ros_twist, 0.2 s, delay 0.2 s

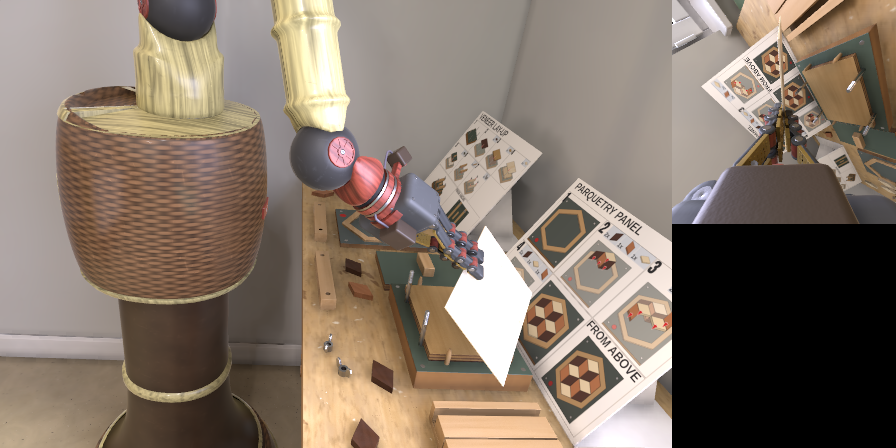R 540 -323 223, 80 21 -56, -59 46 -66, 1. Base. Camera 326 -933 556, 3 90 -43, 99 2 10

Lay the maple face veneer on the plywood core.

twist: {linear: {x: -0.032, y: 0.151, z: -0.012}, angular: {x: -0.40, y: -0.49, z: 0.71}}
gripper: {position: 0.000}
cmd_vel: {linear: {x: 0.000, y: 0.000}, angular: {z: 0.00}}
